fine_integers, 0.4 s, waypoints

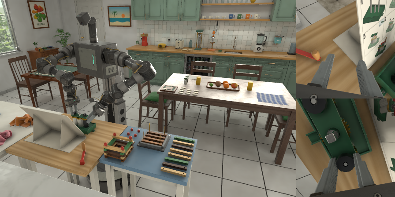R 369 64 142, 0 0 -100, 99 11 0, 29. L 441 353 206, 58 -41 -70, -58 -81 0, 41. Base. Camera 1134 1396 880, -73 -56 -40, -61 79 -1
36895,6381,14183,20938,23406,-46,2854,44071,35289,20557,25753,-8234,10726,4058,0,0,0

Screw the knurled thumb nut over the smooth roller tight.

36813,6379,14172,29365,11160,-50,0,44072,35292,20546,25756,-8236,10728,4058,-2,0,1
